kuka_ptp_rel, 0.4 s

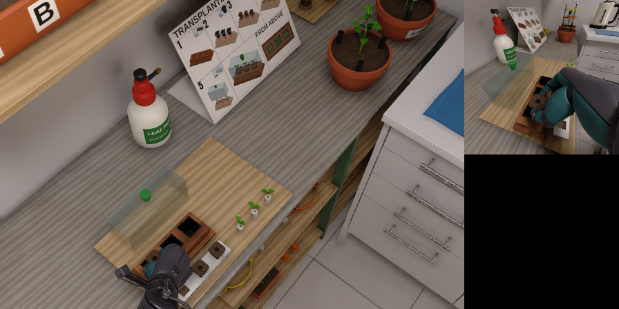R joints -4 99 146 -44 -76 114, 783 -84 120, 58 -6 -81, -11 -99 0, 13, tips 15 23 122, 15 67 123, 6 34 79, -8 29 72, -17 31 64. Torso joints 475. Base. Camera 392 208 1240, 30 -46 -84, -83 -55 0

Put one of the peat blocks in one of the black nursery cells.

PTP_REL {A1 0.11, A2 -0.60, A3 10.4, A4 -0.08, A5 0.50, A6 0.35}
GRIP(0.0)
